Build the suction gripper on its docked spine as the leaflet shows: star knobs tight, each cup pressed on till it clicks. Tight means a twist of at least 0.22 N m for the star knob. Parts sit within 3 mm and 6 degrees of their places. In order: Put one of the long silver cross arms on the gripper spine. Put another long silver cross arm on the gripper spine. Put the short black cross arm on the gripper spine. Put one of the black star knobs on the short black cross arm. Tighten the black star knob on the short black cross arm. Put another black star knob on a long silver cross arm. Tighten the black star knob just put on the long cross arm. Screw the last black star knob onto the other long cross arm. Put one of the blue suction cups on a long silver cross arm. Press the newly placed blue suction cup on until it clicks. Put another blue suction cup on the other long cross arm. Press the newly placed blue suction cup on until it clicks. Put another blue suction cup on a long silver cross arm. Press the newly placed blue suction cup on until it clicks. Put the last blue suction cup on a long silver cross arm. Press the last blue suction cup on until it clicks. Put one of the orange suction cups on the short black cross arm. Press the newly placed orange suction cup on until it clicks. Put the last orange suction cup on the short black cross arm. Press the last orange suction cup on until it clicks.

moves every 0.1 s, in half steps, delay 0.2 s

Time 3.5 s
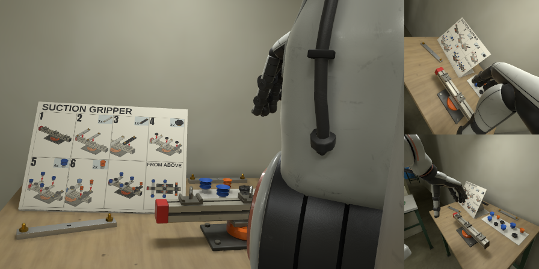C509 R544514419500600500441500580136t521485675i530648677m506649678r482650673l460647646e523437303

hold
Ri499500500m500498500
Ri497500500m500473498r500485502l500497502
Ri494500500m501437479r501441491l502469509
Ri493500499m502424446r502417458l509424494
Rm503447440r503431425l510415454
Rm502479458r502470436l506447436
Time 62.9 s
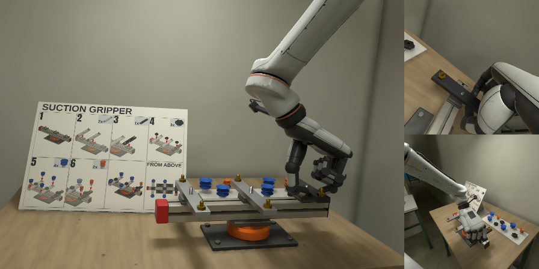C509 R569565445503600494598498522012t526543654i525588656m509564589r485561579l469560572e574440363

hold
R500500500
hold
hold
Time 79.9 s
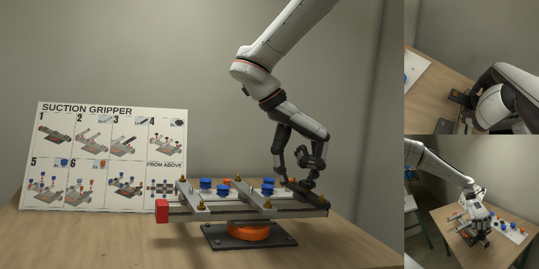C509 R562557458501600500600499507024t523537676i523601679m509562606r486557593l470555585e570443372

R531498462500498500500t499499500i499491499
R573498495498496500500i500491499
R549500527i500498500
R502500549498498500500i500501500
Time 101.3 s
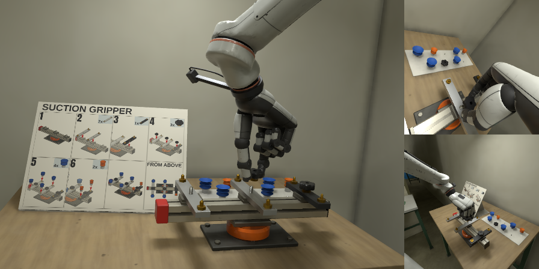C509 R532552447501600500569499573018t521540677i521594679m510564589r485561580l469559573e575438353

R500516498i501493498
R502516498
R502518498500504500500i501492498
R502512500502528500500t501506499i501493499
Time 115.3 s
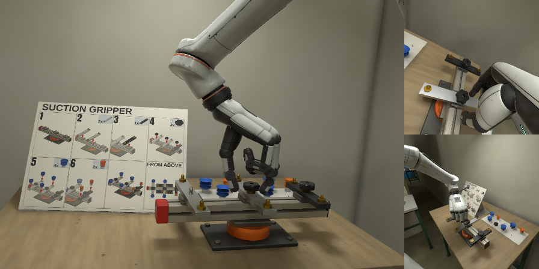C509 R532557440501600501600499493024t521535676i521599678m509562605r486558594l470556584e558445370

R505500562
R518500559t511504501
R501502516t513510500
R471502471t507512499
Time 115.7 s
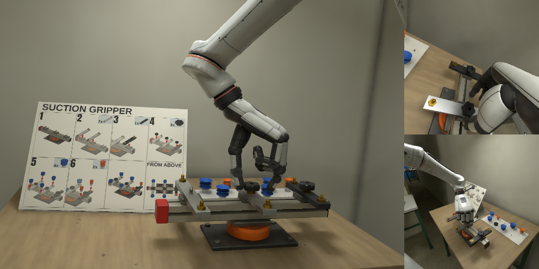C509 R536557449500600499600500493033t515525677i521598678m509562605r486558594l470556584e560446373

R470500467t502508499
R489500485t499505499
Rt498503499
Rt497501500
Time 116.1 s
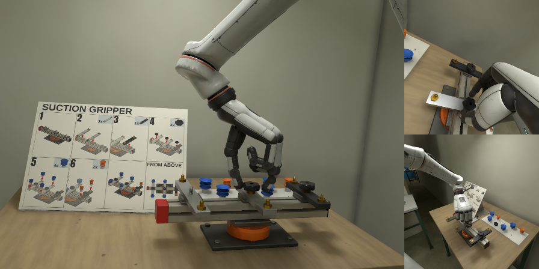C509 R533558447501600500600499493020t526538676i521598678m509562605r486558594l470556584e558447374

Rt497500500
R502498500500496502500t497499500
R502498500500492500500i500497500
R502498498500492500500t498499500i500492500
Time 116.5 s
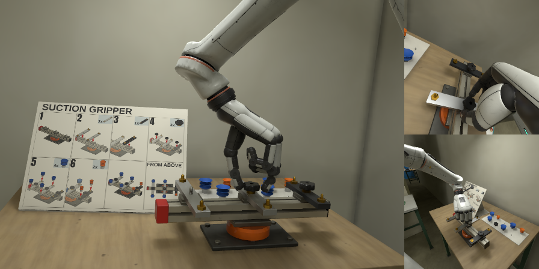C509 R533558447500600500600500494021t523538676i521598678m509562605r486558594l470556584e558446374

Rt499502500i500497500
Rt500512498i501491497m500500497r500500497l500500498
Rt502522495i503482494m500499495r500500496l500500496
Rt502527492i504475492r500500496l501501496
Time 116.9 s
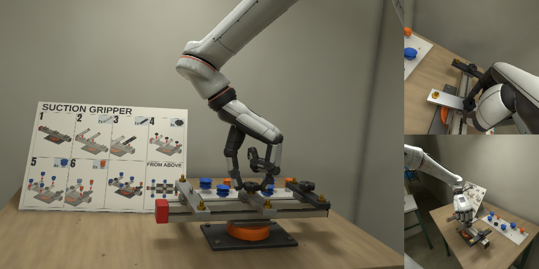C509 R533558447500600500600500497018t522539676i522594678m509562605r486558593l470556584e558446373

Rm500500495r500500496l501501496
Rt502526492i503475492m500500495r500500496l501501497
R502498498500502500500r500501496l500501497
R502498498500514500500m500500496r500501496l500501497
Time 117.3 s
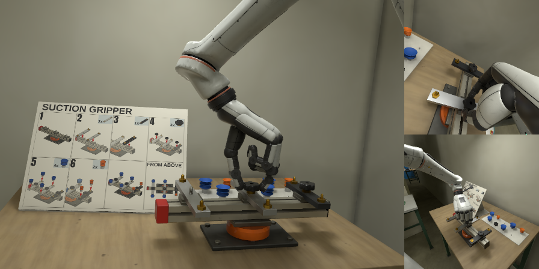C509 R532558447500600500600500497015t522541676i522593677m509561598r486557588l470557578e558446373

R502498498500526500500m500500496r500501496l500501497
R502498498500530500500
R502498498500532500500t505526492m500501496r500501496l500501497
R503498497500532500500
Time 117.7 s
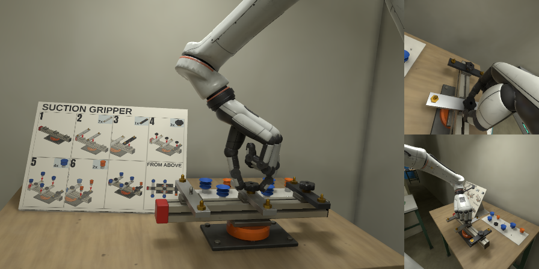C509 R533558447500600500598500481015t518541676i522593677m509561593r486558583l469558575e557448376

R500498498500532500500
R500498498500532500500t510526492m500502498r499502499
R500498498500532502500
R500498498500534502500
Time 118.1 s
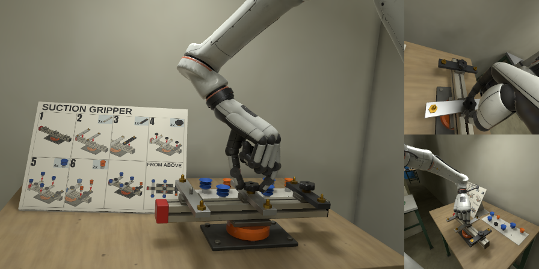C509 R533558447501600500592499461015t515541676i523592677m509562590r486559580l469559573e556450380

R500498498500532502500t513526493i503477493r500501499
R500498500500520500500
hold
R500498498500502502500t515526492
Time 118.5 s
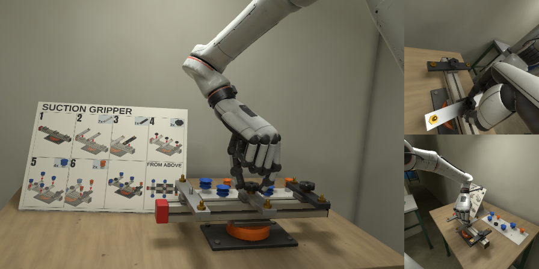C509 R533558447501600500581500442016t515541676i524592677m509564589r486561580l469559572e556452384

R502498498
Rt512520495i501482495
Rt504507499i500494499
Rt500499500i500501500
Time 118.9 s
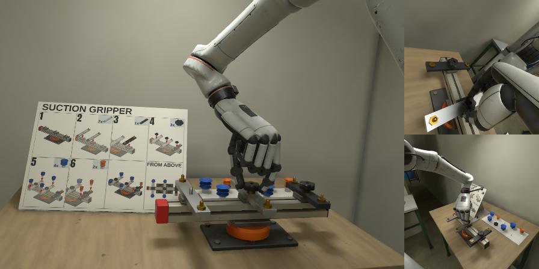C509 R533558447500600500581500441016t515541676i524593678m509564589r486561579l469559572e556452384

Rt500499500i500501500
Rt501499500i500502500
Rt501498500i500502500
Rt501498500i500502500
Rt500498500
Rt502497500m500499504r500499502l500499502
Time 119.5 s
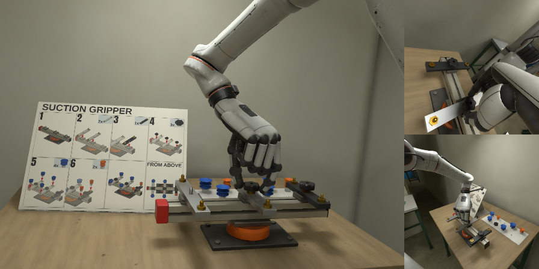C509 R533558447500600500581500441020t515538676i524596678m509564589r486561579l469559572e556452384

Rt504497500i498500500m500499508r500495505l501496504
Rt505498501m500499508r500497508l501497507
Rt504499501i498501500m499500509r500499505l501499504
Rm499500508r500500503l501500503
Rm500498505r500500503l500500502
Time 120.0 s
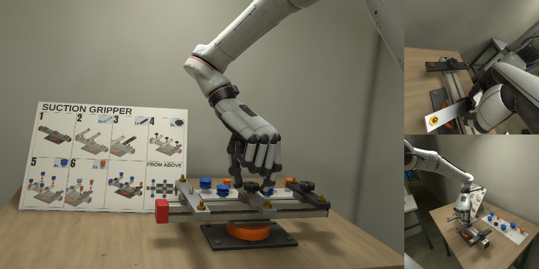C509 R533558447500600500580500441024t518535676i523597678m509563596r486557585l469556577e556452384

Rt501500500m500500503l500500502
Rm500500502r500500503l500500502
R502498498r500500503l501500502
Rr500500503l501500502
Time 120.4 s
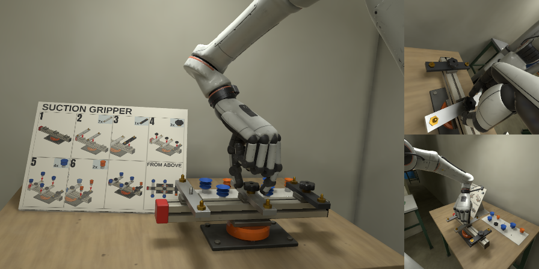C509 R533558447500600500580500441024t521535677i522598678m509561603r486557589l469556580e556452384

Rm500500501r500500503l501500503
R502498498
hold
R502486498t500499500i499501500
R502466498500498500500
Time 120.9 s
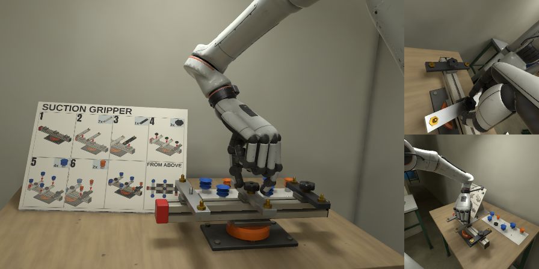C509 R533558447500600500580500441024t521535677i522598678m509561605r486557594l470556584e556452384

R503454507500490500500
R504458521500476500500
R505470536500466500500
R506482546500464500500
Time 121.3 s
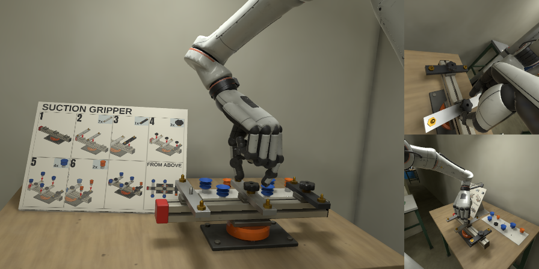C509 R533552448500600500582500443025t521534677i521599678m509562605r486557594l470556585e557451382

R509490553500464498500
R509496555502464498500
R507500553502464500500
R507502553502462500500
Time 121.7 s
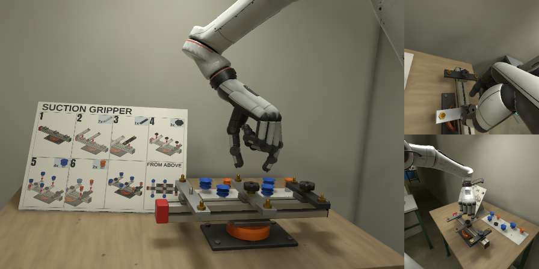C509 R534547457500600499594500467026t521534677i521599678m509562605r486557594l470556585e556451383

R509504553502462500500
R507508553502464500500
R507510553502464500500
R508512551504464501500
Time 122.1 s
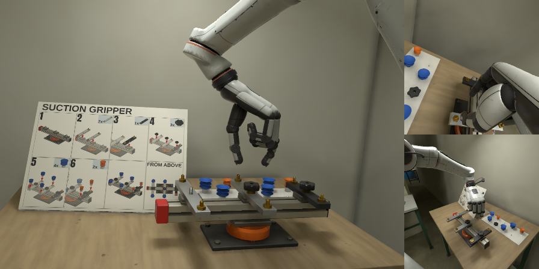C509 R536548469500600499600500495026t521534677i521599678m509562605r486557594l470556585e556452385

R508512551504464501500
R508514549504462501500
R508518549503462503500
R508520549502464502500
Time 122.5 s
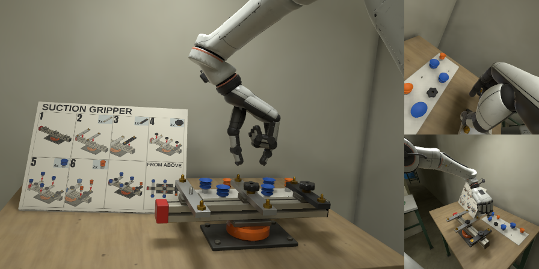C509 R537551481501600499597500523026t521534677i521599678m509562605r486557594l470556585e557453386

R508522549502464500500
R506526546504464501500
R507530542503464503500
R506534540503464503500
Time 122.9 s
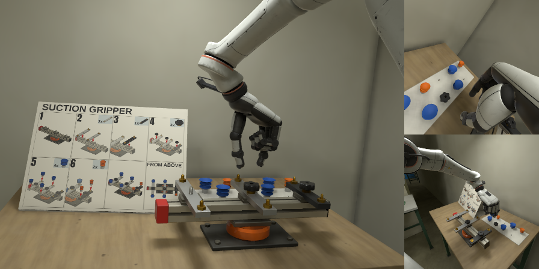C509 R538555492501600498587500549026t521534677i521599678m509562605r486557594l470556585e558454388

R507538534504464501500
R504544528504464501500
R503542517503468503500
R502534509503476503500
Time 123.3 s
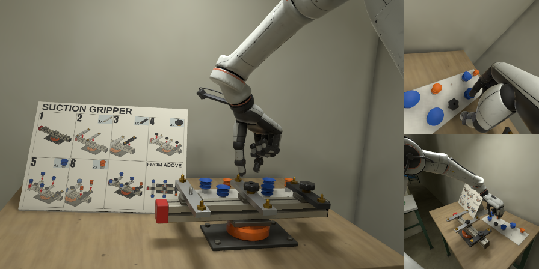C509 R540564502501600499568500574026t521534677i521599678m509562605r486557594l470556585e561455392

R502520500502484502500
R502508498
hold
R500498498502500500500
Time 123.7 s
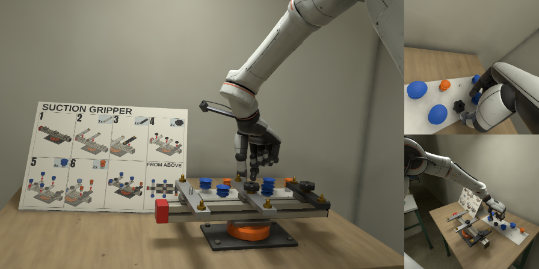C509 R540571504501600499555500584026t521534677i521599678m509562605r486557594l470556585e562455392

hold
hold
hold
R497514503
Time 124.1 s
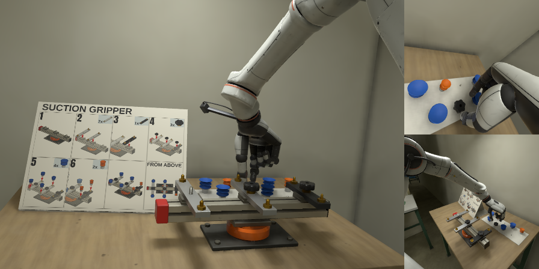C509 R540571504500600500554500584026t521534677i521599678m509562605r486557594l470556585e562455392

R494530507
R495542505
R498542502
R500534498
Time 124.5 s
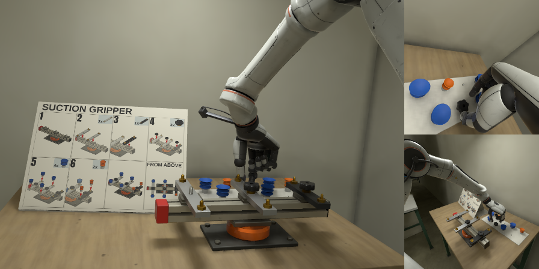C509 R539577506500600499555500584026t521534677i521599678m509562605r486557594l470556585e561458395

R500522498
R500510498
hold
hold
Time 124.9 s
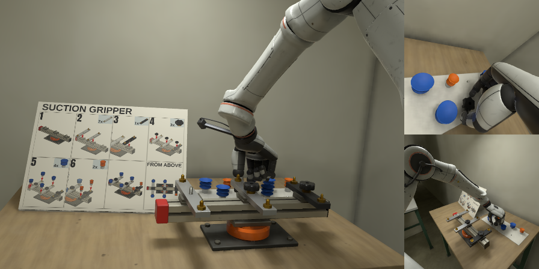C509 R539583506500600500555500584026t521534677i521599678m509562605r486557594l470556585e560460397

Rt500504500i500497500
Rt500510500i500491500
Rt500502500i500498500
Rt501506499i501494499m500500499r500500498l500500499
Rt501511497i501489497m500500496r500500496l500500496
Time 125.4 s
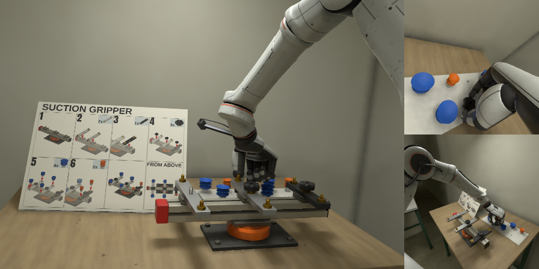C509 R539583506500600500555500584018t521539677i521595678m509562605r486557594l470556585e559460397

Rt502516496i502485496m500499495r500500496l501500496
Rt501515496m500500495r500500496l501501496
Ri502486496m500500495r500500496l501501496
Rm500500496r500500496
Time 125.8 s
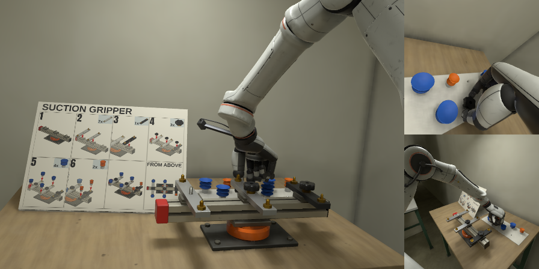C509 R539583506500600500555500584015t521541676i522593678m509561601r486557590l470556581e559460397

Rm500500496r500501496l500501497
Rm500500496r499501496l500501497
R500494498m500500496r499501496l500501497
R500474498m500500496r499501496l500501497
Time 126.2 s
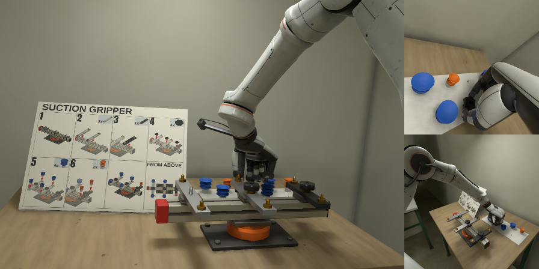C509 R539583506500600500555500584015t521541676i522593678m509562596r486558585l470557576e559460397

R499448494
R492424480m500501497r500502498l500501498
R481414463
R471418445m500502498r500502499
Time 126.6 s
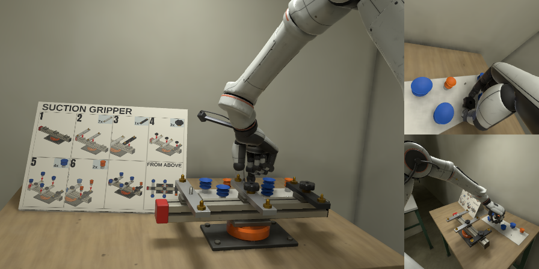C509 R538575505500600500555500584015t521541676i522593678m509562591r486558581l469559573e560458395

R462428428
R458440419
R455450415
R451460412
